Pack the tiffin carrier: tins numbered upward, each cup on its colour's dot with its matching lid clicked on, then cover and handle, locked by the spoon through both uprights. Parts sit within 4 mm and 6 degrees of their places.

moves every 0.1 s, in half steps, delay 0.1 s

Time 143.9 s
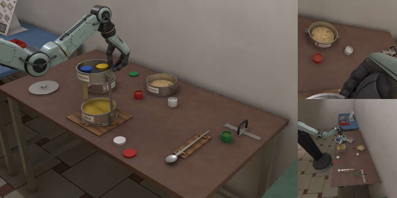C530 R450689653466594501592533519000t516546648i527563649m506564648r485558644e380654589

R498570498502500502500
R500586498t513535483
R500594498
R500592500
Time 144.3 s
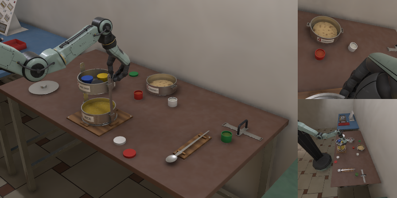C530 R450705653465594502592534520000t517546648i527564649m506564648r485558644e378658587

R498586500
R498576500
R498554498
R498532498
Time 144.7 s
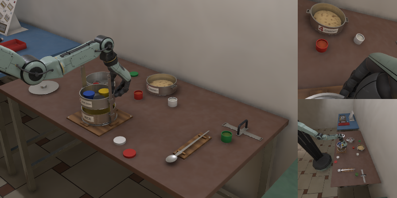C530 R450724652465594502592534520000t518547648i527564649m507564648r485558644e376660586

R500514500
hold
hold
R498502500500500500500t508527488i500487494m499492496
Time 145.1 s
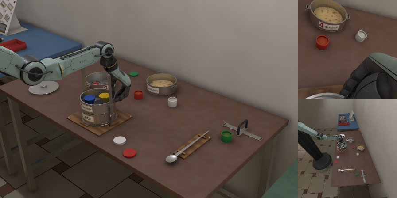C530 R450726652465594502592533520000t518546648i527563649m507564648r485558644e376660586

Rt503510497i500495498m500497499
Rt500499500i499500500m501500500r500501500
Ri499501500m501501500
Rm500501500r500502500
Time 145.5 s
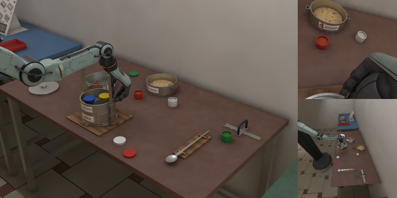C530 R450726652466594503592533520001t518544649i527565649m507565648r485558644e376660585

Rt501500500i500501500m500502500
Rt501498500i500503500m500503500r500503500
Rt501495500i500506500m500507501r500508501
Ri500507500m499507501r500510501
Rm499504501r499510501
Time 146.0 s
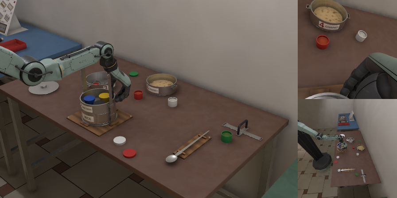C530 R449727653465594502592533520013t518540648i527571649m506572649r485567645e376660585

R500498500t501499500r499507500
R500484500496500498500t501496500i501504500m499504500r499507500
R500470500494500498500t501492500i501507500m500507500r500509500
R502460502492500500500m500507500
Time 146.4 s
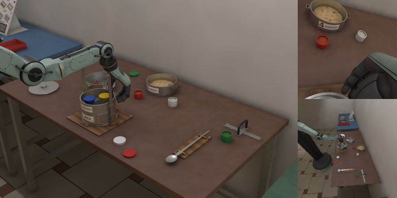C530 R450723652466594500592533519022t519536648i527577649m505577649r484577645e376660586

R500458502490500499500
R500460502492500498500
R500466502494500500500
R500480500
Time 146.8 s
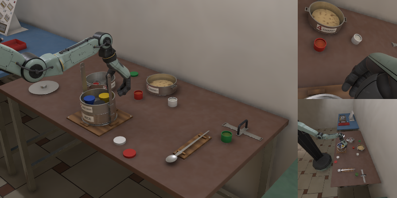C530 R450716653467594495593533517030t520532648i528580649m505581650r484581645e377657589

hold
hold
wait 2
Rt500495501i500507502m500502501r500499500
Rt500482503i501520504m500514503r501486491
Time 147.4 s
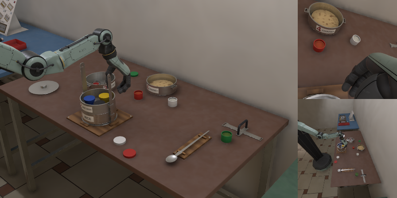C530 R450714653467594494593534517030t519531648i528581650m505581650r484581645e377657589

Rt500470502i502535501m501529502r502469470
Rt500464498i503534497m502537499r502469447
Rt500473496i502520497m503529497r502484451
Ri501510498
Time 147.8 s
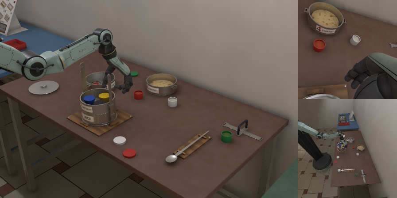C530 R450714653467594494593534517103t519496650i530620651m507616651r486546600e377657589

Rr501500491
Rr500501495
Rr500502496
B504500504
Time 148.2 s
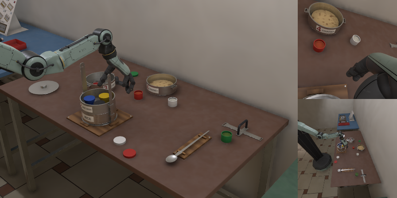C530 R450714653467594494593534517115t519487647i531623650m508625650r487548580e377657589

B511500512
B519500521
R504504502 B526501529
R502504502 B534501536
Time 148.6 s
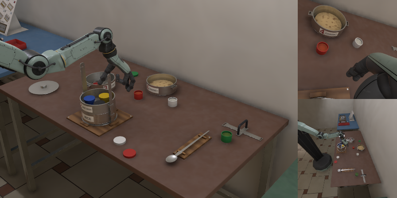C530 R450714662467594493592533522115t519487647i531623650m508625650r487549580e381657594

B540502542
B546502548
R500500502 B550502552
B555503557
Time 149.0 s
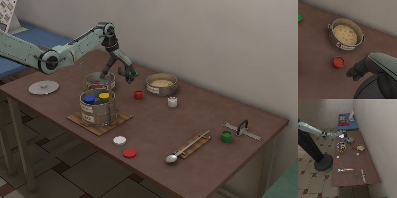C530 R450714685469594488587533535115t519487647i531623650m509625650r487549580e392657609

R500502502 B558503562
B561504563
B562504564
B562504563
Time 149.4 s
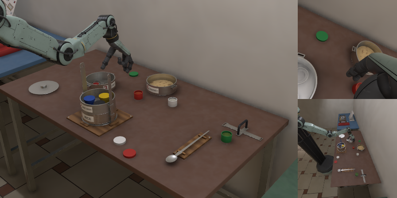C530 R444714713471594483580534550115t519487647i531623650m509625650r487549580e401657630

B561504562
B559504561
B556503558
B553503554
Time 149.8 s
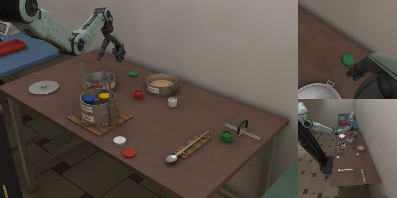C530 R432714746476594477567534566115t519487647i531623650m509625650r487549580e407657653

B549503551
B543502545
B537502537
R500498498 B531501531
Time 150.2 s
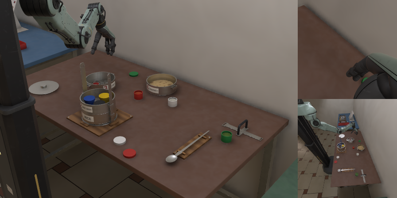C530 R420714766479594473557534575115t519487647i531623650m509625650r487549580e409657670

B523501523
B515501515
R502496496 B508501508
hold
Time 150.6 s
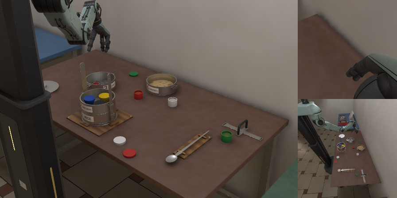C530 R416714773481594472554534577115t519487647i531623650m509625650r487549580e409657677

R500498498
hold
hold
hold
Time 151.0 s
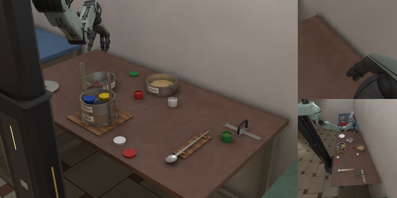C530 R416714773481594473554534578115t519487647i531623650m509625650r487549580e409657677

hold
hold
B500500500
hold
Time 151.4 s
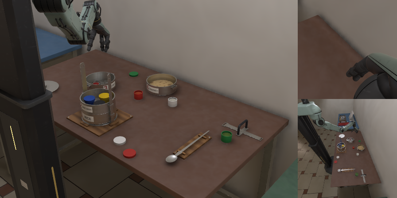C530 R416714773481594473553534578115t519487647i531623650m509625650r487549580e409657677

hold
R520504503502488498500t500508501i500497500m500496500
R546506507506476498500t500511501i500494500m500493500
R571512510508462497500t500512501i500492500m500490501
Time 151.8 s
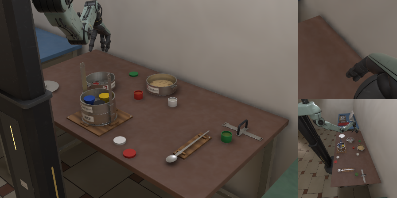C530 R422715774485595473543531585103t520496649i530617651m508620650r487549580e412657677

R591518512512452497500t500511500i500493498m500490500
R604528504514454495500t500511500i500493499m500489500
R607538495518462493500t500511500i500492500m500489500
R601552480520484493500t500506500i500490500m500489500
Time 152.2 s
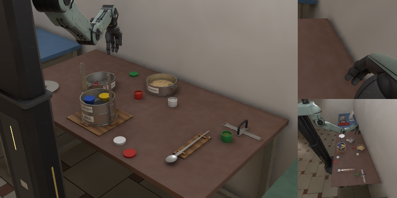C530 R443721775496598479517521596081t520508649i530608650m508607650r487549580e423658674

R596564468522506495500t500504500i500489500m500495500
R586568463520516495500t500503500i500496500m500495500
R576566465518518495500t500503500i500497500m500496500
R558552472516514497500t500506500i500496500r500500499
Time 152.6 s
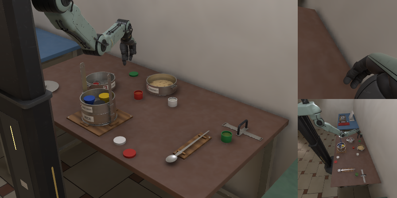C530 R464737768499600495526505596066t520513649i530599650m508599650r487549580e429668662

R539536480510508499500t500499500i500499500m500499500r499500500
R521518489506504498500t500503500i500498500m500498500r499500500
R504506496502502498500t500499500i500501500m500499500r500500501
hold
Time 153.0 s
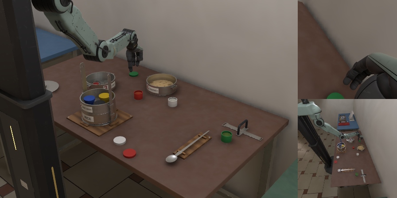C530 R467740766499600499529501596063t520515649i530597650m508597650r486549580e430671658

Rm500501500
R500502500t500501500i500499500m500499500
R502514500t500504500i500498500m500498500r500500499
R502530500t500501500i500499500m500499500r500500499
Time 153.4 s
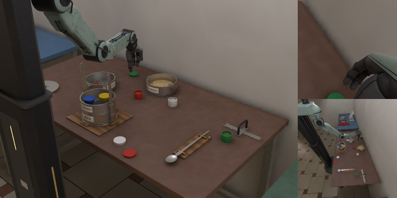C530 R468741766500600499529501596061t520516649i530596650m508596650r487549580e430670659

R500536500r500499500
R500532500r500500501
R500528500
R500524500
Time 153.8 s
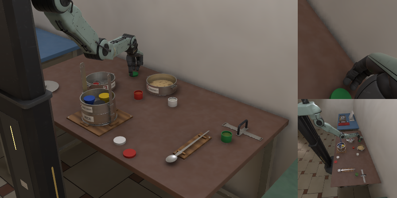C530 R468749766499600499529502596061t520516649i530596650m508596650r487548580e431668661

R500514500
hold
Ri501501500
Rt500501500i501499500m500499500
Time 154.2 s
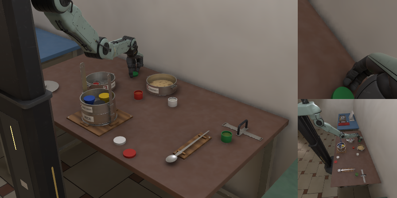C530 R468750767500600500529500596060t520516649i531595650m508595650r487548580e431668661

Rt500505500i500495500m500495500
R498506498
Rt500505500i500495500m500495500
Rt500504500i500495500m500495500
Rt500504500i500495500
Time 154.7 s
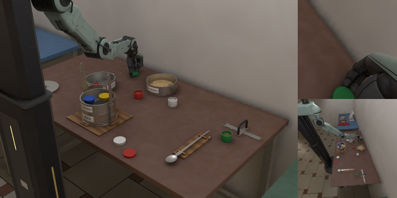C530 R468750767500600500529500596052t519520649i531592650m508590650r487548580e431668661

Rt500499500i500495500m500501500
Ri500499500
Rt500505500i500499500m500498500r500500499
Rt501510499i500497500m500495500r500500496
Rt501511498m500495499
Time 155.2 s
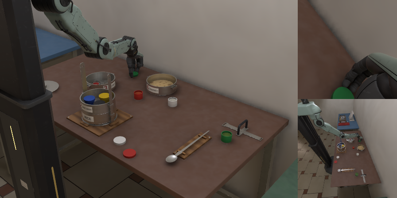C530 R468750767500600500529500596051t519520649i531589650m508589650r487549580e431668661

Rt501510498i499494499m500494498r500500496
Rm500494499r500500497
Rt500509499r500500497
Rr500500497
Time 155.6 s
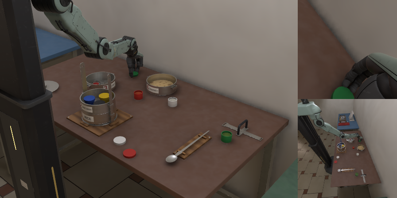C530 R468750767500600500529500596049t520521648i531589650m508589650r487549574e431668661

R498504496t500510499r500501497
R500488498
R502468500r500501497
R509440511500502500500
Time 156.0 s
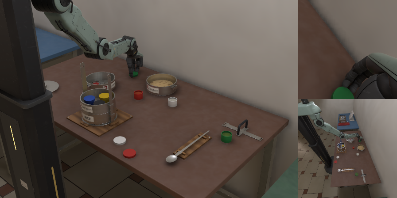C530 R468747767500600499529501596049t520521649i531588650m508589650r486550571e431669660

R519426513500506500500r500501497
R547428491500502500500
R577440461498494500500
R596458438498490502500
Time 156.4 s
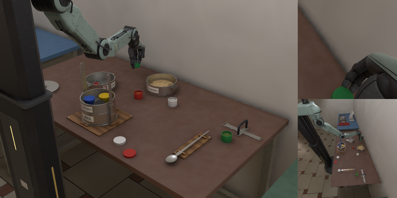C530 R475733766500600500530500595049t520521649i531588650m508588650r486551568e435669658

R603472426500486502500
R603478420500486500500
R601478420498486500500
R601478422498486500500
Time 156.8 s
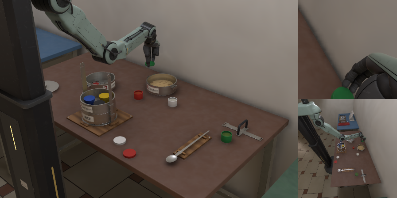C530 R498726750500600500520500598049t520521649i531588650m508588650r486551568e446670650

R601478422500486500500
R601480420500486502500
R601478420498486502500
R601478422498486500500
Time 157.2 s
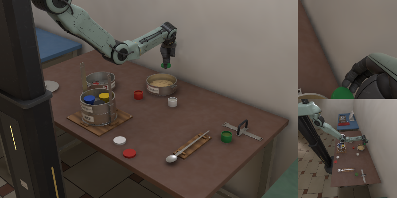C530 R523721730500600499508501600049t520521649i531588650m508588650r486551568e460664644

R599478422498486500500
R595482416498488500500
R590488411500492500500
R570498410500514500500
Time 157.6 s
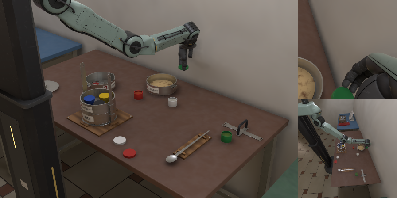C530 R542718714500600499499501600049t520521649i531588650m508588650r486551568e475653639

R550504413500536500500
R538514410498548500500
R538518398498558498500
R537524384498562498500
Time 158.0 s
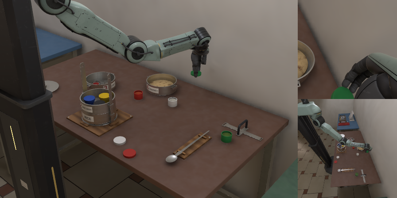C530 R553719694499600499527501596049t520521649i531588650m508588650r486551568e471664626

R538526378500564500500
R538526378500564500500
R536524380498564500500
R534522380498564500500
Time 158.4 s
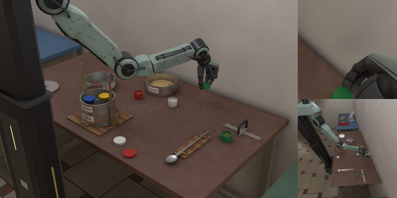C530 R562724667499600500569501573049t520521649i531588650m508588650r486551568e463674615

R530520378498560498500
R524518373498558498500
R520516373498558500500
R518514373498556500500
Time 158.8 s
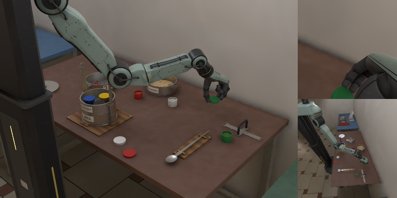C530 R568729639499600501594501534049t520521649i531588650m508588650r486551568e458679607

R516514373496556500500
R518512375496556498500
R517510383498552498500
R512510397498546500500
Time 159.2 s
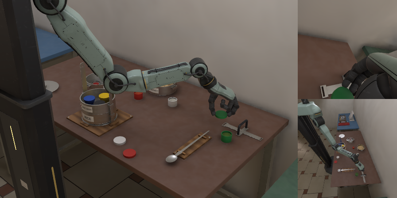C530 R572732608499600501599501488049t520521649i531588650m508588650r486551568e457680601

R509508426498534500500
R507504456498522500500
R503500480
hold
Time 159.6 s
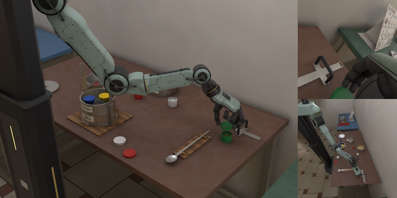C530 R574733596498600501596502471049t520521649i531588650m508588650r486551568e458679599

R500500502498500498500
hold
Rt500510499m500494498r500501500
R500506500
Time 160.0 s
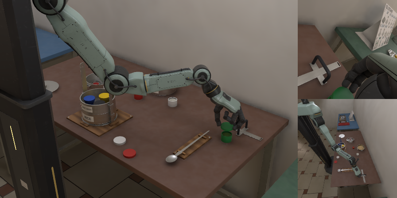C530 R574733596499600500596501471049t519521649i531588650m508588650r486551568e458679599

R502526500
R502540500
R502540500
R500534500
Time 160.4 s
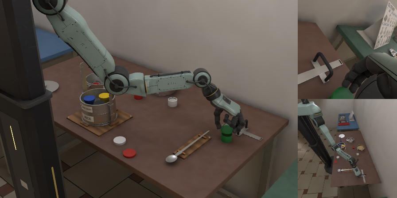C530 R574740596499600500596501471049t519520649i531588650m508588650r486552568e459679599

R498528500
R498522500
R498514500
R498514500i500497500
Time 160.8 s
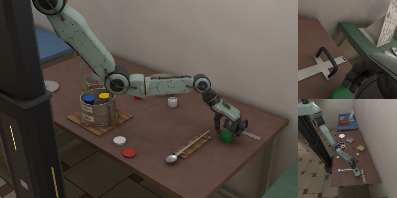C530 R574743596500600500596500471049t519520649i530587650m508588649r486552568e459679599

hold
hold
Rt500515498i500496499m499494499
Rt501527495i499490498m499489497r500499502
Rt503540489i498483496m499483494
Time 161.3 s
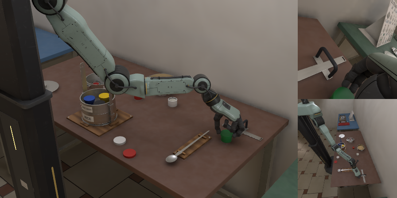C530 R575743596500600500596500471048t519520649i531587650m508587649r486551568e459679599

Rt503540489m500482494r499500500
R498518500r500501499
R498522500i498483496
R498526500r500500499
R498530500
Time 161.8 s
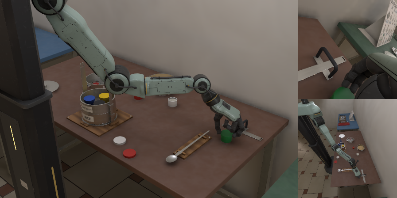C530 R575744596500600500596500471047t519521649i531586649m508587649r486552568e459678599

hold
hold
hold
R496512498t504533492i498487497m499486497
R496496498t503526495i499490498m500489498
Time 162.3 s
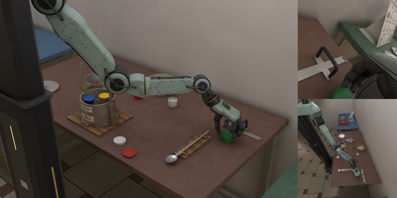C530 R574744596500600500596500471047t519521649i531586650m508587649r486551567e459679599

R498484500t502521496i499492498m500491498
R498474500t501518497i499493499m500492498r500501500
R498476500t501515498i499494499m500492498
Rt501514498m500493498
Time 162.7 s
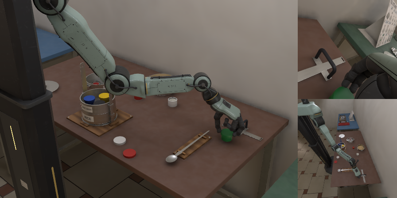C530 R574740596499600500596501471048t519521648i531588650m508588650r486552567e458679599

Rt501513498i499494499
Rt501512498i499495499m500494498
hold
Rt500511499m500494499
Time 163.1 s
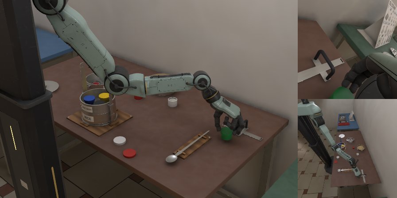C530 R574740596499600500596501471048t519521648i531588650m508588649r486552567e458679599

hold
hold
Ri499496500
hold
